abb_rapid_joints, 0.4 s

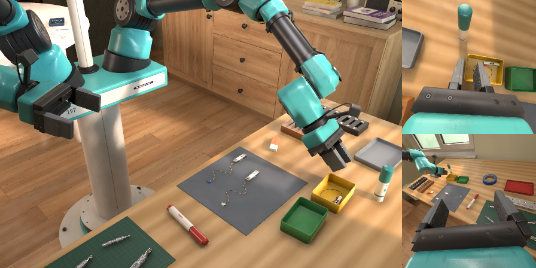R joints 25 24 115 105 49 25, 592 -314 1016, 83 52 -20, 53 -85 1, 94. L joints 0 67 54 115 -19 53, 909 173 825, 73 7 -68, 10 -99 0, 23. Camera 1194 -562 1367, -61 57 -54, 68 73 0
T_ROB_R: MoveAbsJ [25.0,24.2,114.9,104.5,49.0,24.6], vmax, fine, tool0;
T_ROB_R: g_MoveTo 94.0;
T_ROB_L: MoveAbsJ [0.1,67.4,54.1,114.8,-19.3,52.6], vmax, fine, tool0;
T_ROB_L: g_MoveTo 23.2;

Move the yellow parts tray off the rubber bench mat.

T_ROB_L: MoveAbsJ [1.3,71.3,49.7,116.2,-18.5,50.3], vmax, fine, tool0;
